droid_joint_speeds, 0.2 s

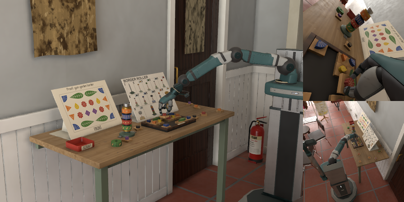R joints 44 71 51 18 -18, 621 -531 71, -8 -18 -98, 87 -49 2, 10, tips 15 29 124, 16 65 125, 7 44 69. Torso joints 736. Base. Camera 2392 894 674, -74 -64 -23, -65 76 0

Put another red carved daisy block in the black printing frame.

[-0.01, 0.07, 0.04, -0.13, 0.02, 1.00, 0.000, 0.000, 0.000, 0.000, 0.000, 0.000, 0.000, 0.000, 0.000, 0.000, 0.000, 0.000, 0.00]
